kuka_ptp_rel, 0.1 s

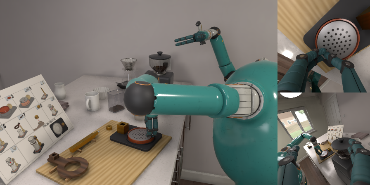R joints 47 52 23 114 -62 75 -89, 400 -195 392, 26 96 -7, 92 -27 -30, 126, tips 0 -75 146, 12 74 147, -12 74 147. L joints 89 82 -75 130 -84 81 29, 348 243 57, 0 1 -100, 78 -62 -1, 0, tips 0 8 145, 12 -2 144, -12 -6 147. Torso joints 477. Base. Camera -140 994 579, 55 -76 -35, -81 -58 -1

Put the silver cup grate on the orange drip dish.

L: GRIP(1.7)
L: SET_thumb({thumb_x 0.0, thumb_y 1.7, thumb_z 0.2})
L: SET_index({index_x 0.0, index_y -1.4, index_z 0.2})
L: SET_middle({middle_x 0.0, middle_y -1.4, middle_z 0.2})
